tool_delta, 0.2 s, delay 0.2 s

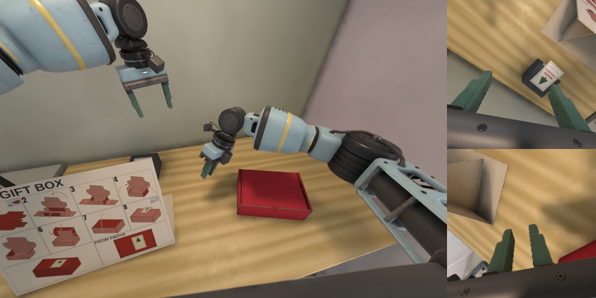R -56 413 321, -40 89 -21, 54 42 73, 22. L -210 220 422, 1 100 0, -79 1 -61, 80. Base. Camera 574, 0 68 73, 100 0 0

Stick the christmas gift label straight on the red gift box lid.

R499500500500500500500 L501500500500500500500 B518543523
